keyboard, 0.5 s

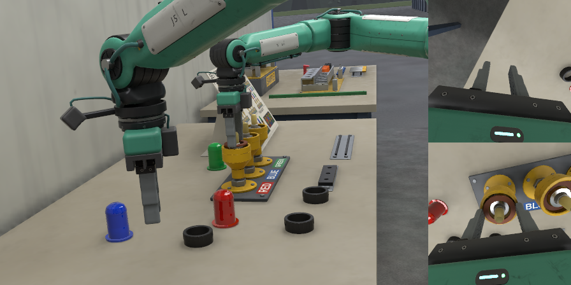R 26 306 1316, 0 100 0, 29 0 96, 57. L -109 261 729, 0 100 -1, -9 1 100, 34. Base. Camera 442, -2 23 97, 100 8 0

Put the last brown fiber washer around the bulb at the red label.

R> f5 z15
